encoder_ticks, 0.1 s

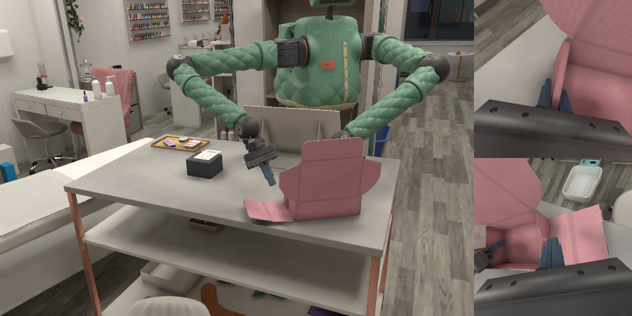R joints 91 80 -110 105 79 -33 35, 771 -560 111, 58 22 -78, -1 -96 -27, 0. L joints 88 -4 -115 76 57 -61 91, 839 -290 26, 53 -6 -85, -11 -99 0, 9. Torso joints 723. Base. Camera 1911 -953 671, -91 22 -36, 25 97 -4
3088,2960,793,3242,2941,1672,2451,0,3047,2002,740,2918,2700,1358,3084,9,723,0,0,2048

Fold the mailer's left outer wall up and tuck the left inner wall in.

3086,2973,812,3193,3192,1617,2241,0,3046,2001,737,2918,2691,1358,3092,7,723,0,0,2048
